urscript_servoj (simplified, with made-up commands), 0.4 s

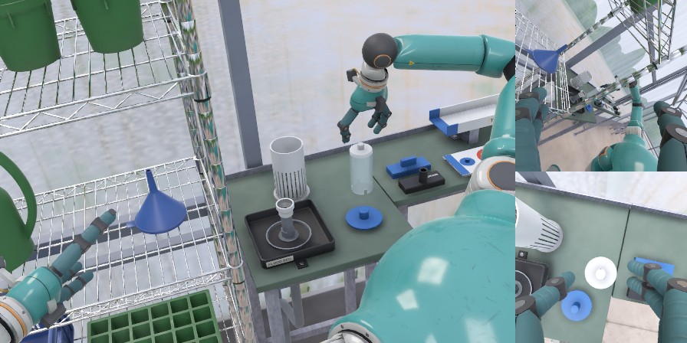R joints 132 102 -82 118 -82 91 -29, 475 -356 166, 30 -9 -95, -28 -96 1, 64, tips 0 -41 145, 12 40 147, -12 40 147. L joints 46 68 44 97 -48 88 -64, 432 348 331, 33 -94 -10, -51 -27 81, 126, tips 0 75 145, 12 -74 147, -12 -74 147. Torso joints 380. Base. Camera -234 573 858, 64 -54 -55, -70 -70 -12
right: servoj([2.3002, 1.7846, -1.4357, 2.0612, -1.4294, 1.5833, -0.5143])
right: rq_move(126)
right: set_thumb([0.000, -0.041, 0.145])
right: set_index([0.012, 0.040, 0.147])
right: set_middle([-0.012, 0.040, 0.147])
left: servoj([0.7964, 1.1807, 0.7725, 1.6967, -0.8351, 1.5380, -1.1251])
left: rq_move(0)
left: set_thumb([0.000, 0.075, 0.145])
left: set_index([0.012, -0.074, 0.147])
left: set_middle([-0.012, -0.074, 0.147])
set_torso([0.380])
set_base([0.000, 0.000, 0.0000])

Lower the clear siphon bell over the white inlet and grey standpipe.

right: servoj([2.2751, 1.7909, -1.4432, 2.0906, -1.4482, 1.5561, -0.4883])
right: rq_move(128)
right: set_thumb([0.000, -0.039, 0.145])
right: set_index([0.012, 0.038, 0.147])
right: set_middle([-0.012, 0.038, 0.147])
set_base([0.000, 0.000, -0.0004])
